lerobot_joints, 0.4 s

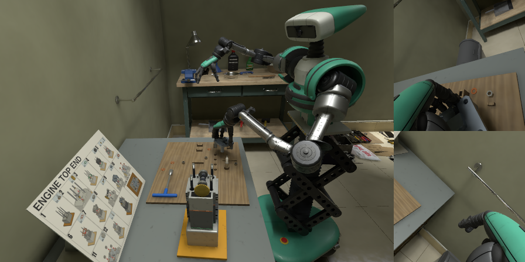R joints 92 68 -67 113 76 -78 35, 508 -245 321, 0 1 -100, 98 17 1, 96, tips 15 -13 123, 23 104 125, 6 106 125, -10 40 66, -22 39 59. L joints 37 40 -44 117 57 -71 -6, 425 56 91, -1 0 -100, -51 86 1, 71, tips 16 -7 125, 21 -93 128, 4 -91 125, -13 -91 121, -28 -92 108. Torso joints 278. Base. Camera 504 1062 646, 5 -89 -44, -100 -4 -4
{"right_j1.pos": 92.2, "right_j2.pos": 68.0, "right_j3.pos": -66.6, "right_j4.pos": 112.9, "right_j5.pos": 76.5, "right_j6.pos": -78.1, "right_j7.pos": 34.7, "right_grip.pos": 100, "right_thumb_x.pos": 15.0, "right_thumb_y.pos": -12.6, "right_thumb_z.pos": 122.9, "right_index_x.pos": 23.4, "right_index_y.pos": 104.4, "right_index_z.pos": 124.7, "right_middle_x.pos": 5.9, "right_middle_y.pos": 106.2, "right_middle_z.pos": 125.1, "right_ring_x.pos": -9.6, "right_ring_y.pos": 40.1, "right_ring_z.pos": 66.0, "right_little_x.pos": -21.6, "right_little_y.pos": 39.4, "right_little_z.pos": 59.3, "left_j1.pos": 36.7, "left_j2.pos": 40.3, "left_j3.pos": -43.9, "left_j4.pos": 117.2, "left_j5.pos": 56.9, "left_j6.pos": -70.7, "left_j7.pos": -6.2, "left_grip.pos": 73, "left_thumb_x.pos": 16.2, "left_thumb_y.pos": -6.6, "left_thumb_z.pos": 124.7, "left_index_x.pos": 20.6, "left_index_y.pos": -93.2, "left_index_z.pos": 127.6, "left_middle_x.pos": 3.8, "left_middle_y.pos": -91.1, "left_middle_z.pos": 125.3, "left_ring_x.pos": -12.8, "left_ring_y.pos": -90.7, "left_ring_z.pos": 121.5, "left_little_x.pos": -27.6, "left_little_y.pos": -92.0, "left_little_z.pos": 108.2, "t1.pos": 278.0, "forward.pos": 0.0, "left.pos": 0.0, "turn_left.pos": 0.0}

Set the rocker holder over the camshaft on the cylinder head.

{"right_j1.pos": 92.1, "right_j2.pos": 68.0, "right_j3.pos": -66.6, "right_j4.pos": 112.9, "right_j5.pos": 76.5, "right_j6.pos": -78.1, "right_j7.pos": 34.7, "right_grip.pos": 100, "right_thumb_x.pos": 15.1, "right_thumb_y.pos": -12.2, "right_thumb_z.pos": 123.1, "right_index_x.pos": 23.5, "right_index_y.pos": 105.8, "right_index_z.pos": 124.6, "right_middle_x.pos": 5.9, "right_middle_y.pos": 106.2, "right_middle_z.pos": 125.1, "right_ring_x.pos": -9.6, "right_ring_y.pos": 40.2, "right_ring_z.pos": 66.0, "right_little_x.pos": -20.8, "right_little_y.pos": 39.2, "right_little_z.pos": 58.6, "left_j1.pos": 42.2, "left_j2.pos": 39.9, "left_j3.pos": -41.2, "left_j4.pos": 120.0, "left_j5.pos": 61.2, "left_j6.pos": -77.6, "left_j7.pos": -3.0, "left_grip.pos": 58, "left_thumb_x.pos": 16.8, "left_thumb_y.pos": -50.3, "left_thumb_z.pos": 114.2, "left_index_x.pos": 20.5, "left_index_y.pos": -77.5, "left_index_z.pos": 128.5, "left_middle_x.pos": 4.8, "left_middle_y.pos": -76.1, "left_middle_z.pos": 123.3, "left_ring_x.pos": -12.5, "left_ring_y.pos": -83.6, "left_ring_z.pos": 121.5, "left_little_x.pos": -27.6, "left_little_y.pos": -92.0, "left_little_z.pos": 108.4, "t1.pos": 278.1, "forward.pos": 0.0, "left.pos": 0.1, "turn_left.pos": 0.0}
